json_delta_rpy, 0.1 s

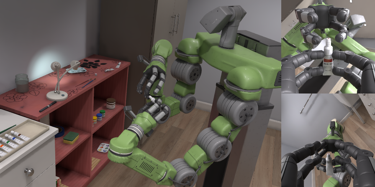R 385 48 1073, 52 75 -41, 33 -62 -72, 28, tips 18 -22 147, 18 22 147, -18 22 147, -18 -22 147. L 347 76 1030, -76 -55 35, -25 74 62, 12, tips 18 14 130, 18 -14 130, -18 -16 130, -18 16 130. Camera 832 1010 1534, -36 -84 -41, -93 36 9

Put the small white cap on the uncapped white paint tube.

{"right": {"position": {"x": -6.7, "y": -10.3, "z": 5.0}}, "left": {"position": {"x": 2.6, "y": 1.3, "z": -2.2}, "rotation": {"roll": -0.1, "pitch": 1.1, "yaw": -1.0}, "grip": 0.00}}
